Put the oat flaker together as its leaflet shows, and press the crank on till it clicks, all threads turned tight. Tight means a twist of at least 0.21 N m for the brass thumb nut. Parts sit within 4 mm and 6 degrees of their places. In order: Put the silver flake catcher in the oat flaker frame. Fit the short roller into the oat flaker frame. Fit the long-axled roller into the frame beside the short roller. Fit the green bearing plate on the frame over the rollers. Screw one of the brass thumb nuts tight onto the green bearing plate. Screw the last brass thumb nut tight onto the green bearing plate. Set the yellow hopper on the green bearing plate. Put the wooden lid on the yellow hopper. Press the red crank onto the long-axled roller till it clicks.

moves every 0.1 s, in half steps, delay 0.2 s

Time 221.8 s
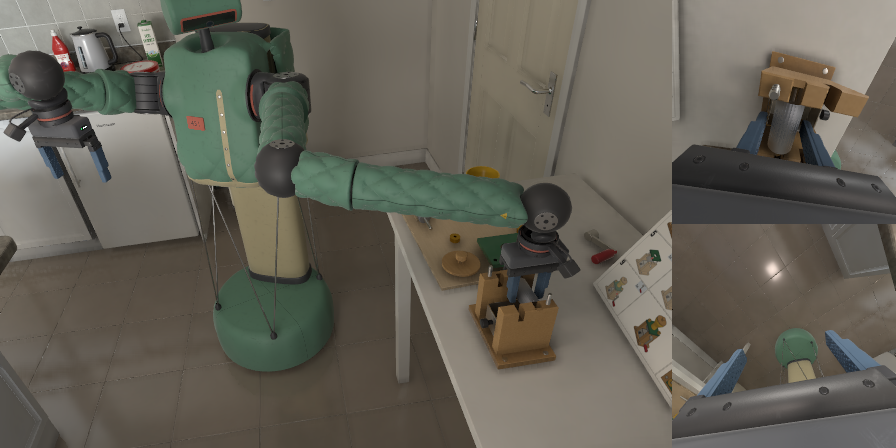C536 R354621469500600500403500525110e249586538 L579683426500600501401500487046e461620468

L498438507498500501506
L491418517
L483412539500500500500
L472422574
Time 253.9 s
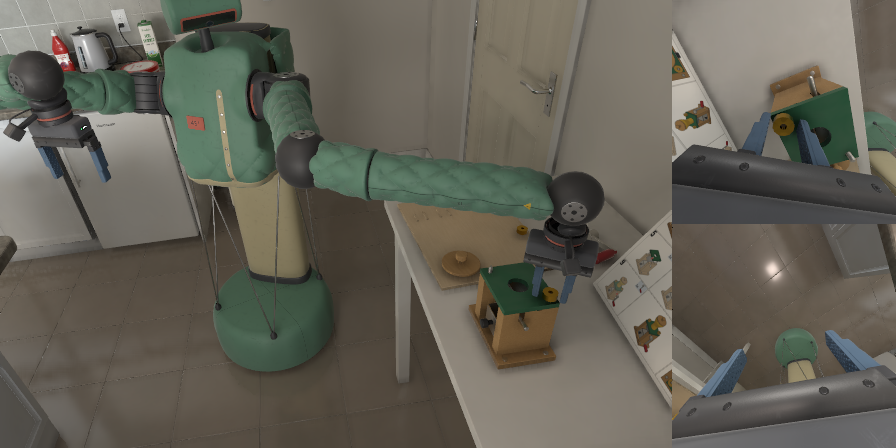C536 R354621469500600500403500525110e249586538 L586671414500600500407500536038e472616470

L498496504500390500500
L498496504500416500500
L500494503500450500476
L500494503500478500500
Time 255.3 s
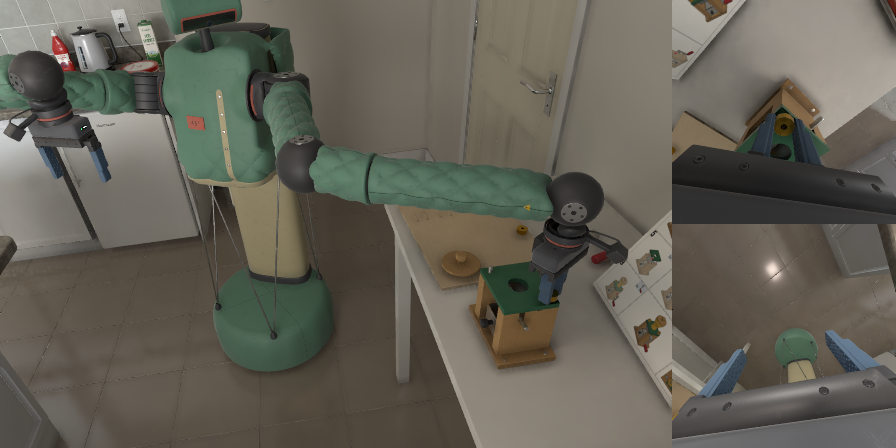C536 R354621469500600500403500525110e249586538 L586671414500600500416500445025e472619470

L497496502500614500500
L497496502500614500500
L497496502500616500500
L497496502500616500500
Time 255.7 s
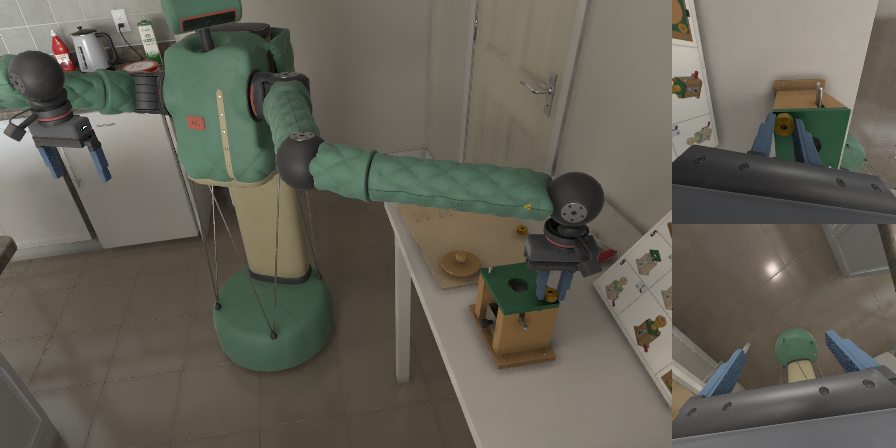C536 R354621469500600500403500525110e249586538 L586672414500600500401500513025e472617470

L497496502500612500500
L497496502500614500500
L497496502500616500500
L497496502500612500500
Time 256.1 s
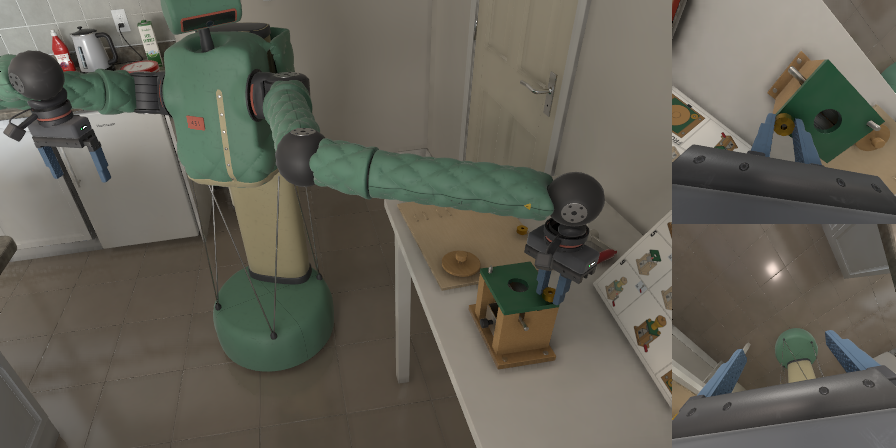C536 R354621469500600500403500525110e249586538 L586672414500600500452500588025e472615470

L497496502500614500500
L497496502500614500500
L497496502500616500500
L498496504500614500500
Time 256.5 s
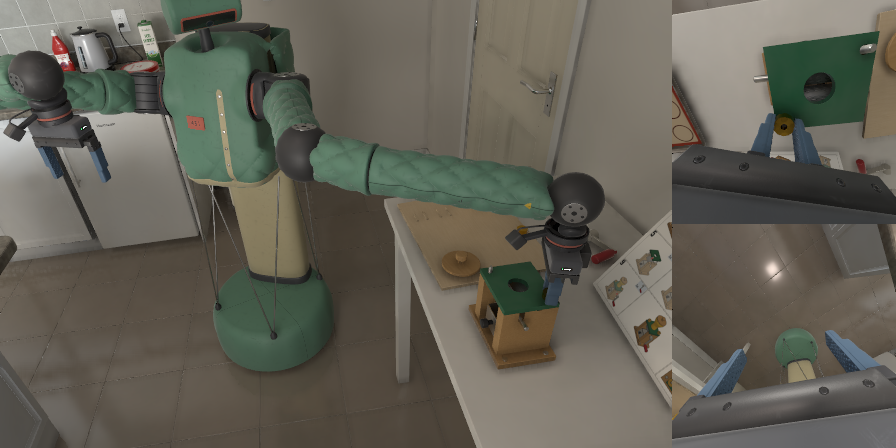C536 R354621469500600500403500525110e249586538 L586672414500600500532500595025e473612471

L498496504500614500500
L498496504500614500500
L497496502500616500500
L497496502500612500500
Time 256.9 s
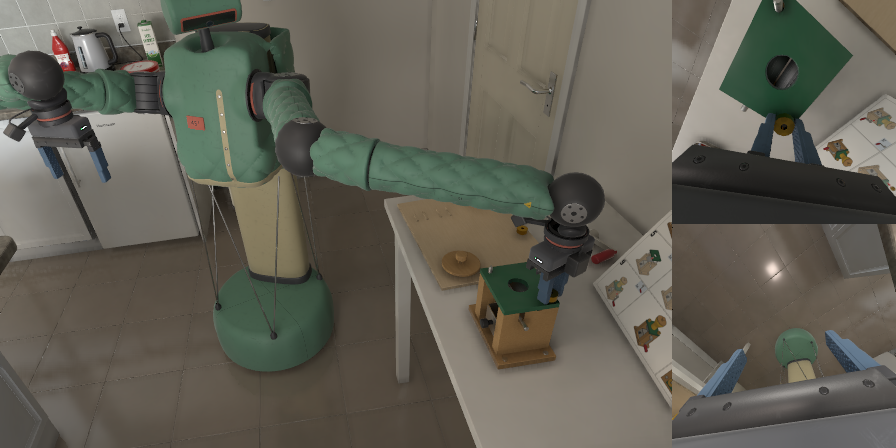C536 R354621469500600500403500525110e249586538 L586672414500600500592500540025e473609471

L497496502500612500500
L498496504500614500500
L498496504500616500500
L498496504500610500500
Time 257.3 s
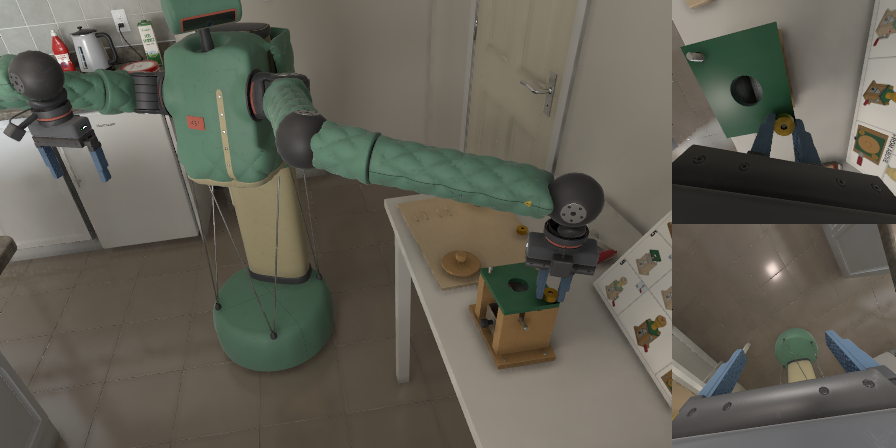C536 R354621469500600500403500525110e249586538 L586672414500600500591500460025e474606472

L498496504500610500500e515488506
L498496504500606500500
L498496504500578500500
L497496502500546500513
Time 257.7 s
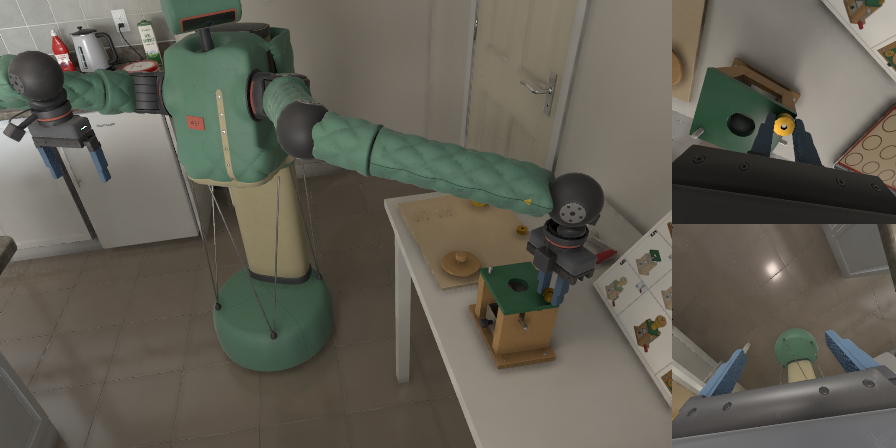C536 R354621469500600500403500525110e249586538 L586672414500600500531500405025e475600474

L497496502500520500500
hold
hold
L500494503500492500500
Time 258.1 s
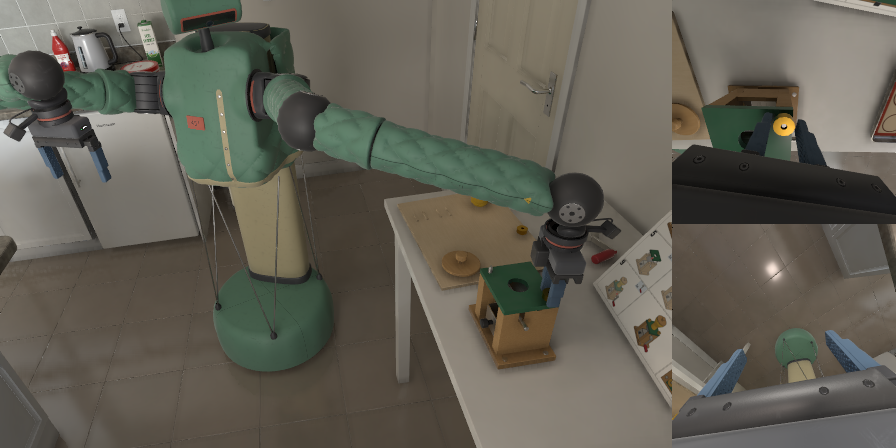C536 R354621469500600500403500525110e249586538 L586672414500600500491500400038e475597474

L500494503500454500500
L498496504500412500500
L498496504500390500500
L498496504500390500500
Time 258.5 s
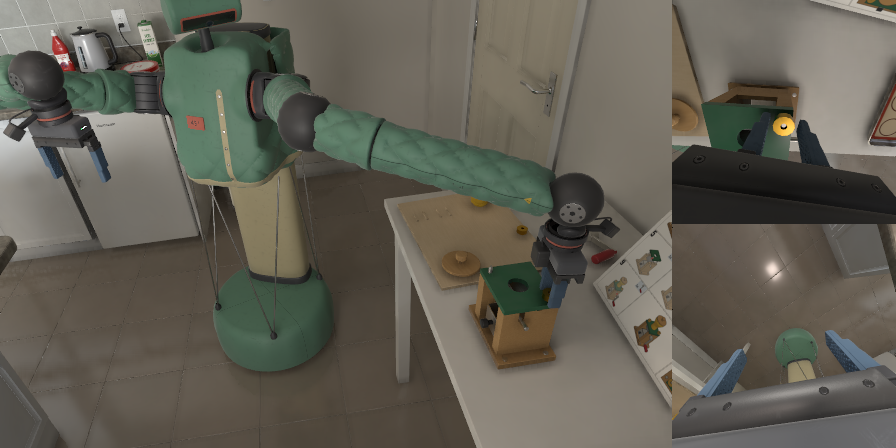C536 R354621469500600500403500525110e249586538 L586672414500600500504500400038e475598474

L500496503500390500500
L497496502499386498500
L498496504499388498500
L497496502500388500500
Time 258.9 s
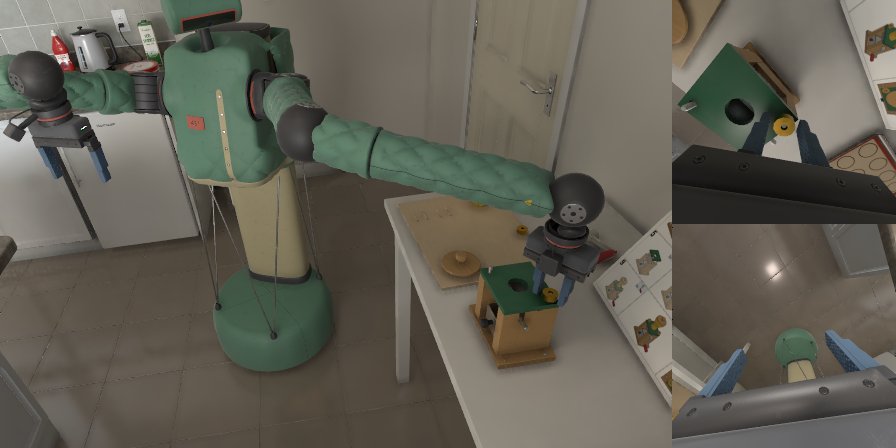C536 R354621469500600500403500525110e249586538 L586672414500600500575500434038e474603473

L500496503500388500500
L500496503500386500500
L498496504500386500500
L497494502500388500500
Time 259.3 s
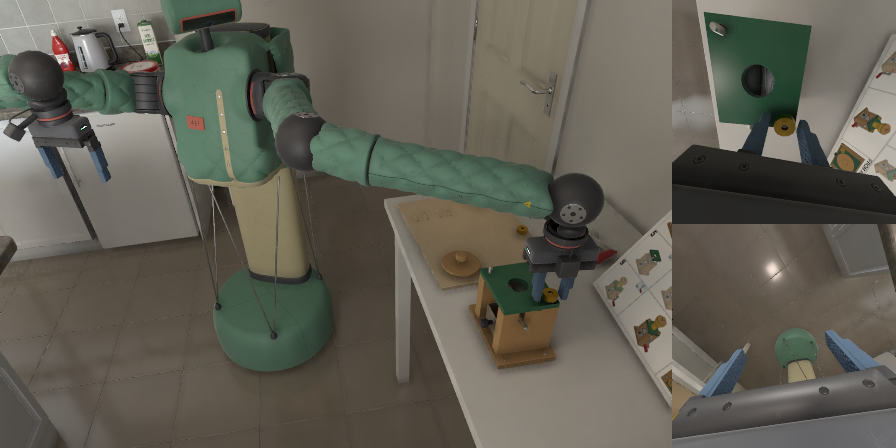C536 R354621469500600500403500525110e249586538 L586672414500600500599500510038e473608472

L497494502500388500500
L500496503500386500500
L500496503500386500500
L500496503500386500500
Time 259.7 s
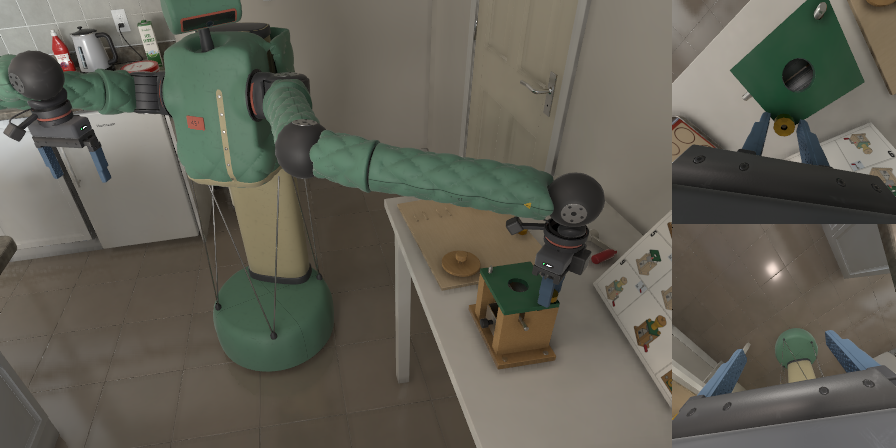C536 R354621469500600500403500525110e249586538 L585672414500600500559500581038e473611471

L497496502500388500500
L498496504500388500500
L498496504500388500500
L500496503500386500500
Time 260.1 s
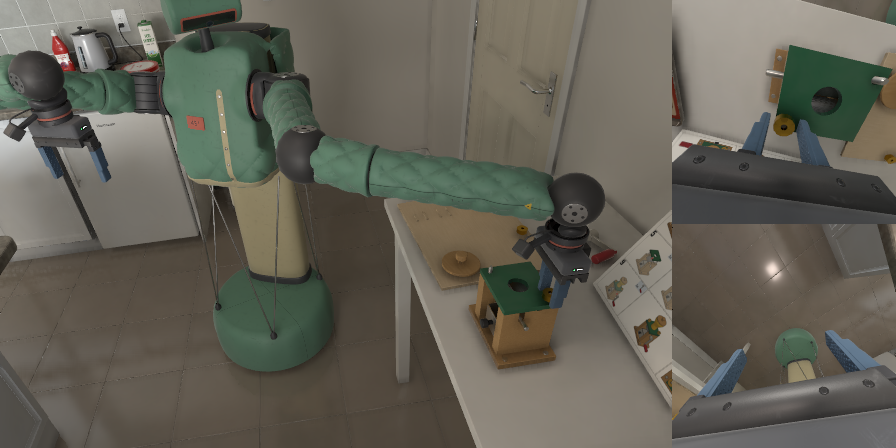C536 R354621469500600500403500525110e249586538 L586672414499600500480500598038e473614470

L498494501500388500500
L500494503500386500500
L498496504500388500500
L498496504500386500500
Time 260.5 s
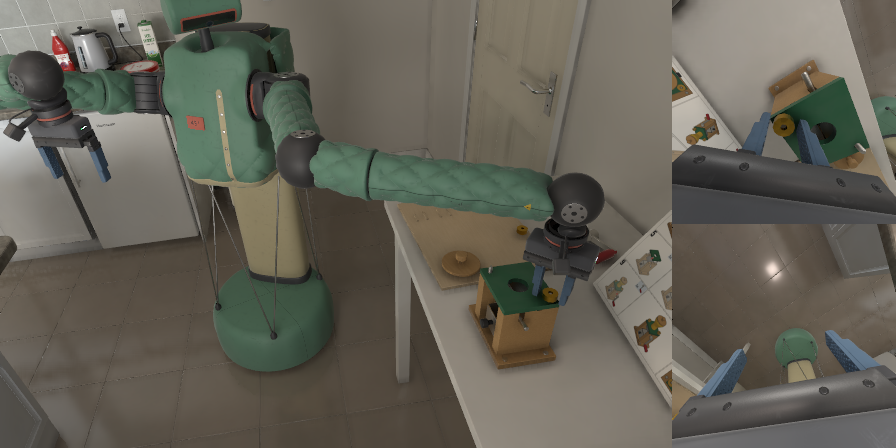C536 R354621469500600500403500525110e249586538 L586672414500600500420500560038e472616470

L498496501500388500500
L500496503500394500500
L498496504500424500500
L498496504500456500476
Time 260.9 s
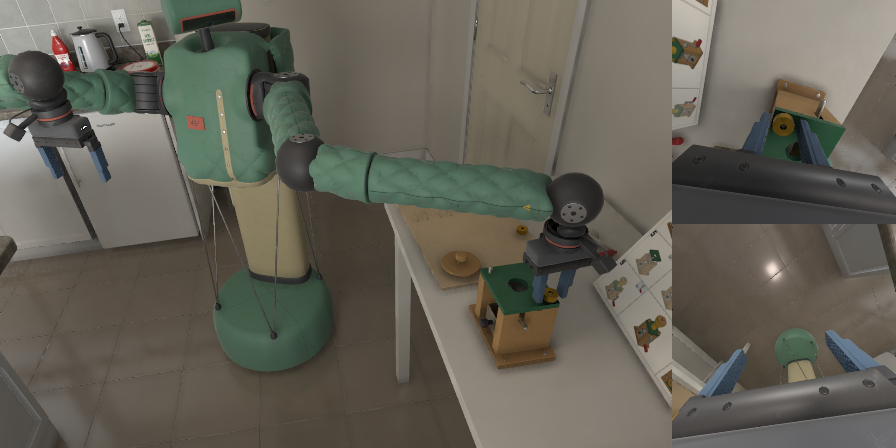C536 R354621469500600500403500525110e249586538 L586672414500600500404500471038e472618470

L497494502500480500500
hold
hold
hold
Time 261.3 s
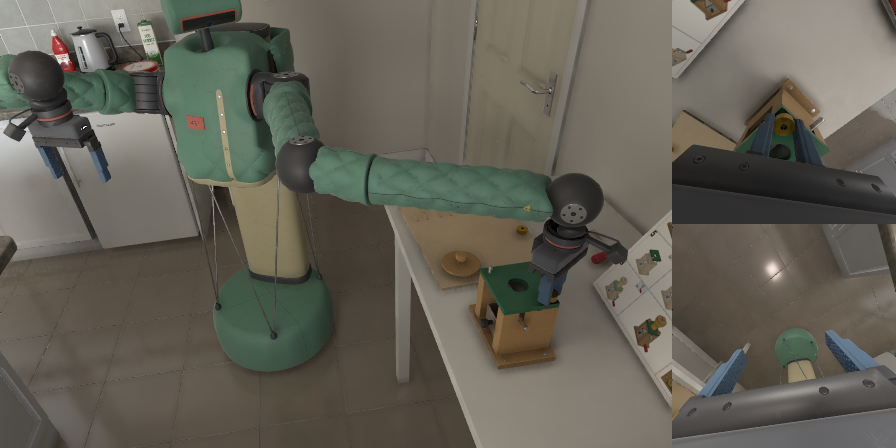C536 R354621469500600500403500525110e249586538 L586672414500600500423500436025e472619470

hold
L498494501500546500500
L498494501500592500500
L498494501500612500500
L498494501498614501500
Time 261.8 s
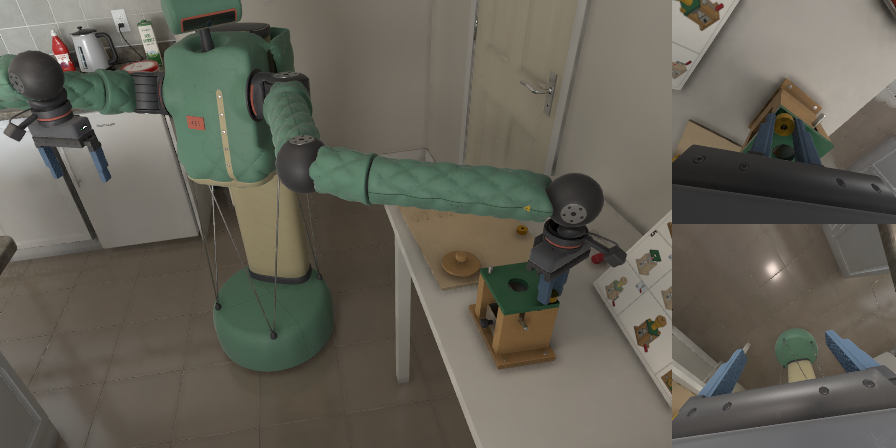C536 R354621469500600500403500525110e249586538 L586672414500600500411500454025e472619470

L497494502498612501500
L497494502500614500500
L497494502500614500500
L497494502500612500500
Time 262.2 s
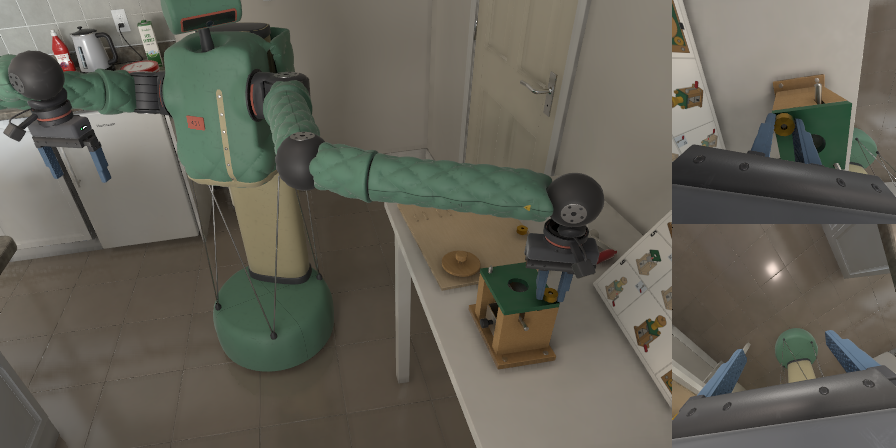C536 R354621469500600500403500525110e249586538 L586672414500600500406500534025e472617470

L497494502500616500500
L497494502500612500500
L497494502500614500500
L497494502500612500500
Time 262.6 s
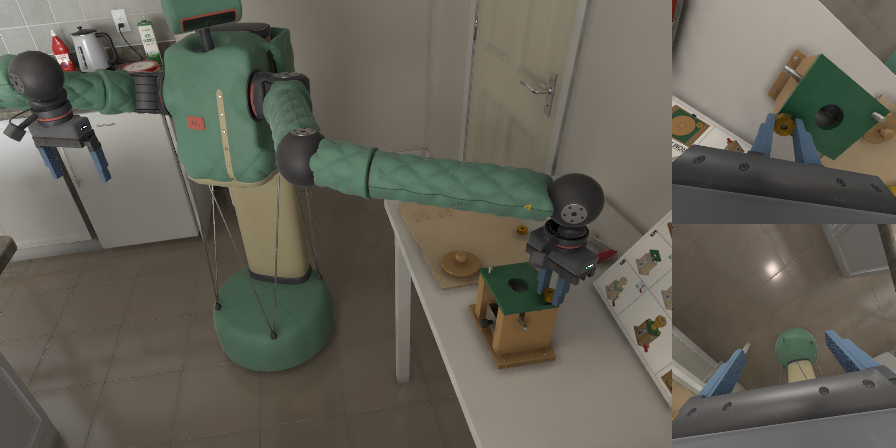C536 R354621469500600500403500525110e249586538 L586672414500600500462500593025e472615470

L495494504501614502500
L495494504501614502500
L495494504500616500500
L495494504500614500500
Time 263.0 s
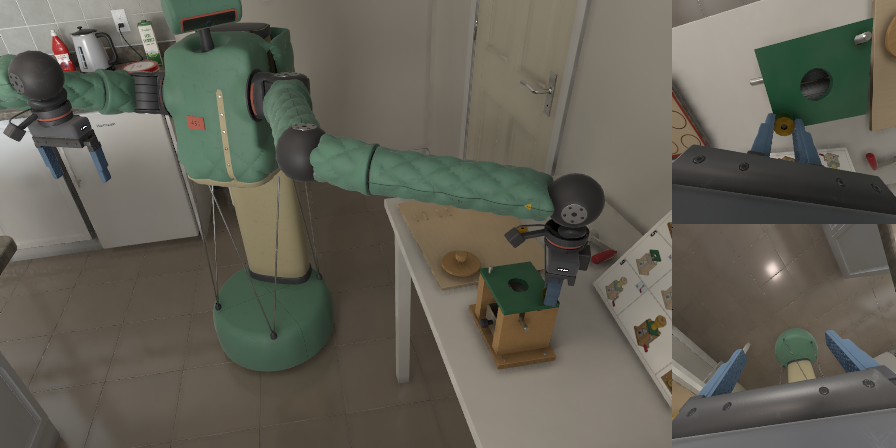C536 R354621469500600500403500525110e249586538 L586672414500600500543500590025e473612471

L497494505500612500500
L497494505500612500500
L498494504500616500500
L498494504500616500500
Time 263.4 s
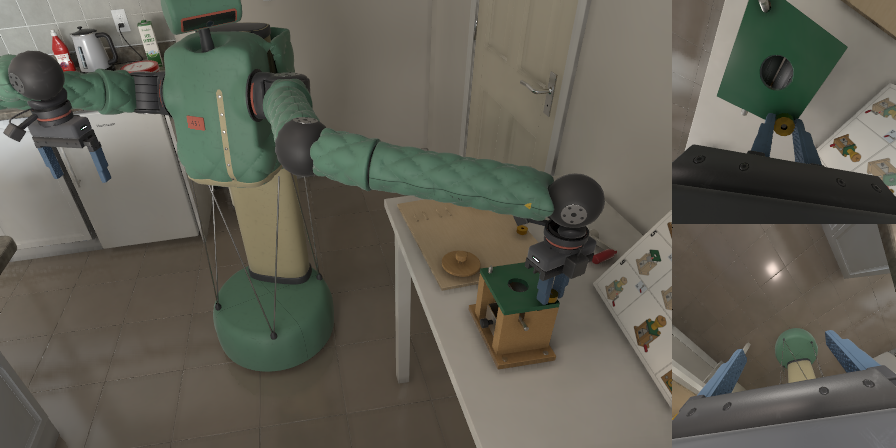C536 R354621469500600500403500525110e249586538 L586672414500600500595500531025e473609471

L498494504500612500500
L498494504500614500500
L498496504500614500500
L498496504500614500500
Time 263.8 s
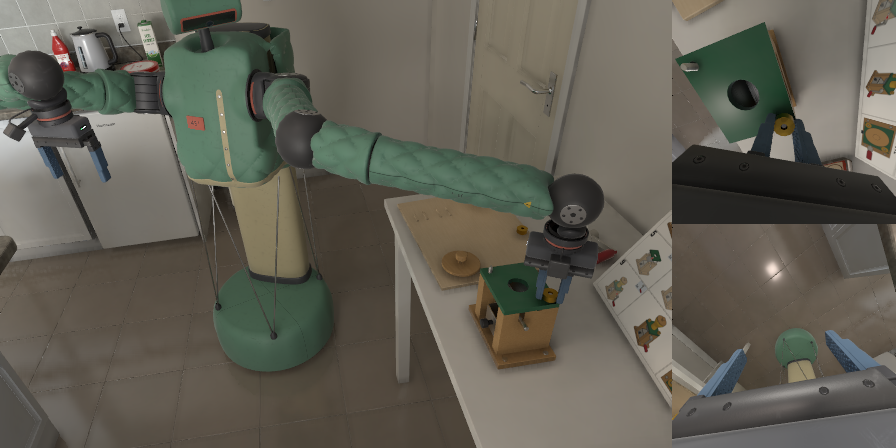C536 R354621469500600500403500525110e249586538 L586672414500600500587500450025e473606472

L498496504500612500500
L498494504500606500500
L498494504500578500500
L498494504500546500513
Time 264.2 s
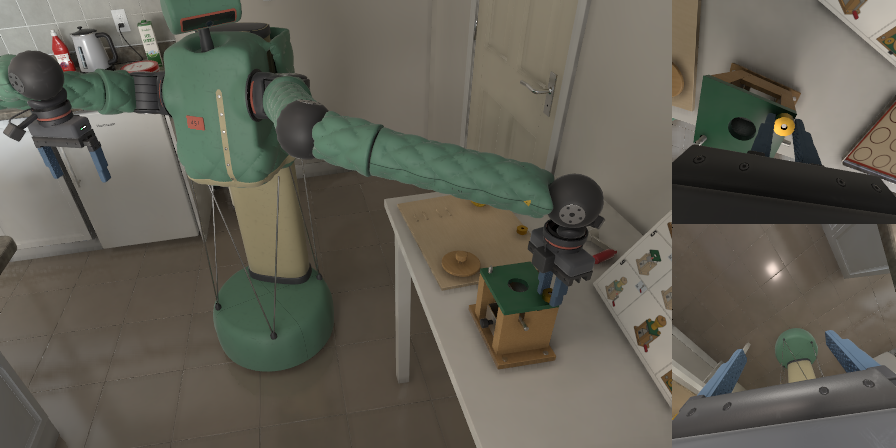C536 R354621469500600500403500525110e249586538 L586672414500600500522500402025e474601473

L500494503500520500500
hold
hold
L497496502500492500500
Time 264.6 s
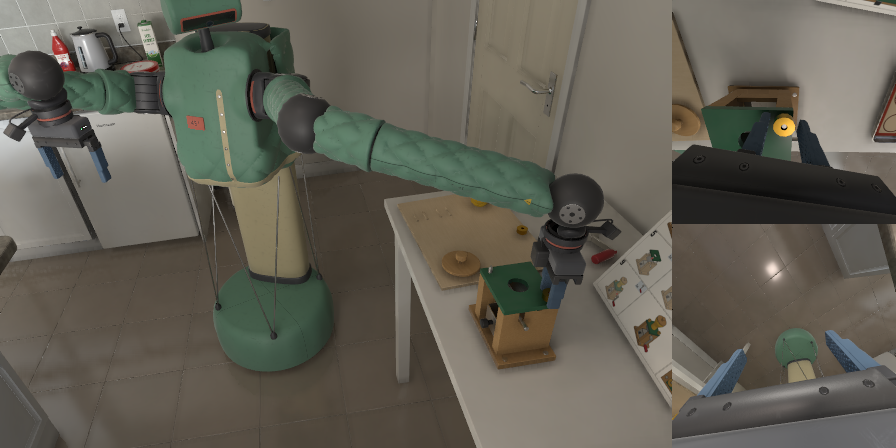C536 R354621469500600500403500525110e249586538 L586672414500600500491500400038e475599474

L497496502500454500500
L498496504500410500500
L498496504500388500500
L498496501499384498500
